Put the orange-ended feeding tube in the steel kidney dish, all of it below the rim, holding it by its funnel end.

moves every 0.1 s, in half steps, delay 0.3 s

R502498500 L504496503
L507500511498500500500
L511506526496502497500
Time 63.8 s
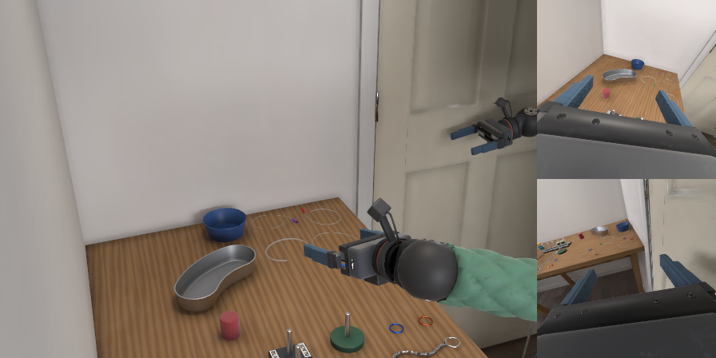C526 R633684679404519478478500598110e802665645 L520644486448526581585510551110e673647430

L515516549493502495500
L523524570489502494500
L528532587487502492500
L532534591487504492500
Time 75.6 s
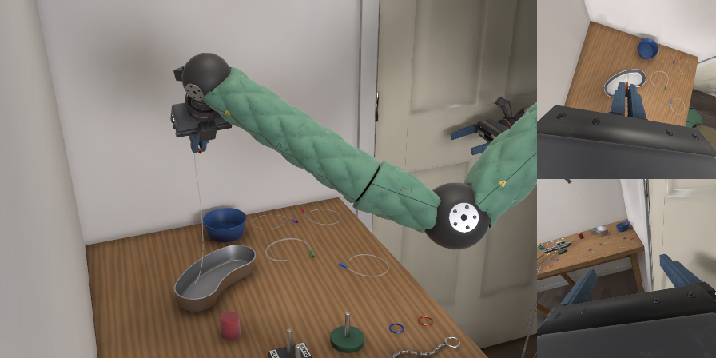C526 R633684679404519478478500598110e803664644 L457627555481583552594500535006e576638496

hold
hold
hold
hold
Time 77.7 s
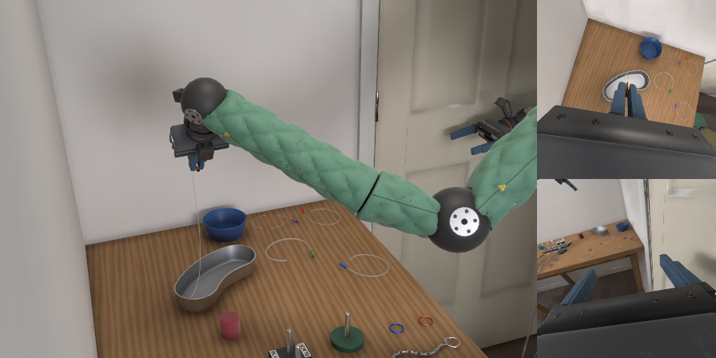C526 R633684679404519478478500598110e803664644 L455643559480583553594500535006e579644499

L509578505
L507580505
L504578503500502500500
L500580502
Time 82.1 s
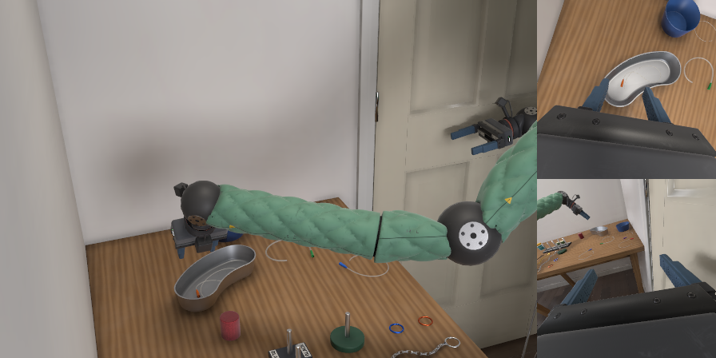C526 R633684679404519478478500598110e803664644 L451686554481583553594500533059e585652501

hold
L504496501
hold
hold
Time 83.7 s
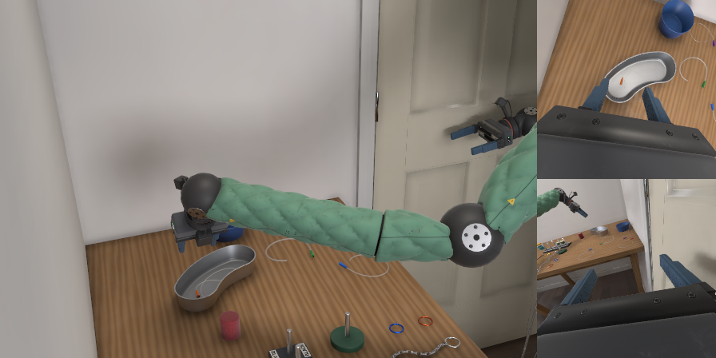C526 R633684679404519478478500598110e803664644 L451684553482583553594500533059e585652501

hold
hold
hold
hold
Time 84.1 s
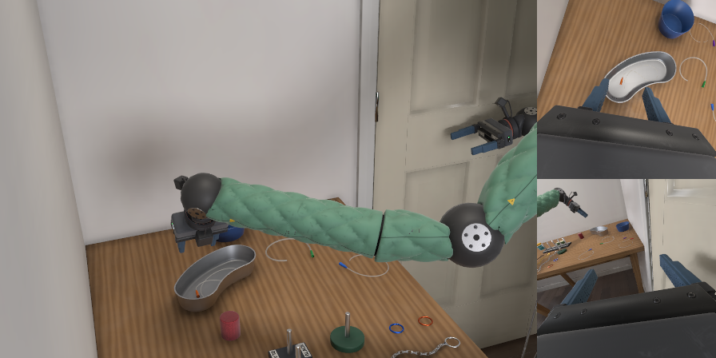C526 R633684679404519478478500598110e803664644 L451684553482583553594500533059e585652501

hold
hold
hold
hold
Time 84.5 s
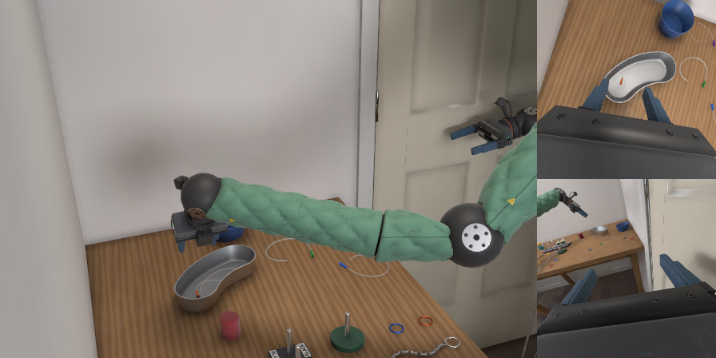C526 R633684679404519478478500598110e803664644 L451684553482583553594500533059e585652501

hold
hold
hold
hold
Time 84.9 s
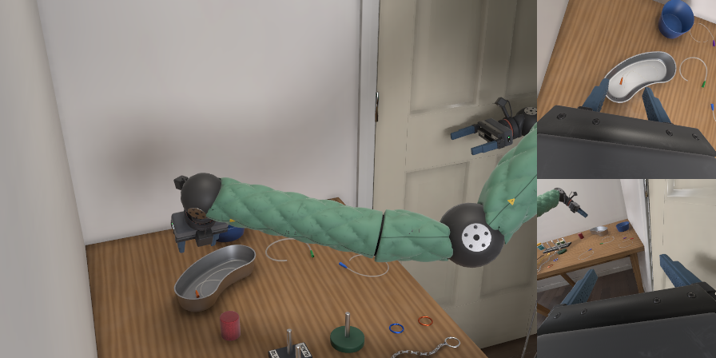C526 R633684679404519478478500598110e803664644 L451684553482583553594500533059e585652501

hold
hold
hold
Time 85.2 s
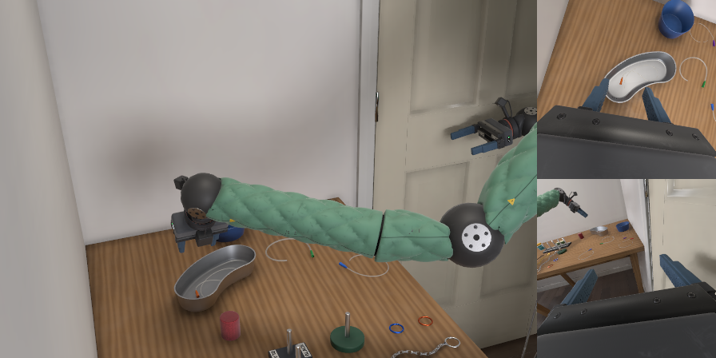C526 R633684679404519478478500598110e803664644 L451684553482583553594500533059e585652501

hold
hold
hold
hold
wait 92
done
